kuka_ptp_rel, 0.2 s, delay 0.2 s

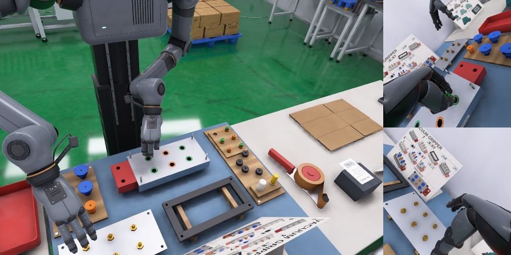R joints 35 78 -68 111 34 -32 55, 557 -286 193, 0 1 -100, 97 25 0, 96, tips 17 -13 122, 29 106 123, 6 107 125, -18 107 121. L joints -21 13 -55 112 -28 -56 34, 332 -21 103, 2 -1 -100, -93 38 -2, 6, tips 17 -36 123, 25 -59 125, 6 -58 124, -14 -43 56. Torso joints 859. Base. Camera 937 -230 821, -62 39 -68, 46 88 9

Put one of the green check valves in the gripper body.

R: PTP_REL {A1 -0.01, A2 0.01, A3 0.00, A4 -0.03, A5 0.03, A6 0.05, A7 -0.02}
L: PTP_REL {A1 -0.10, A2 -0.11, A3 0.00, A4 -0.74, A5 -0.40, A6 0.63, A7 0.41}
L: GRIP(0.0)
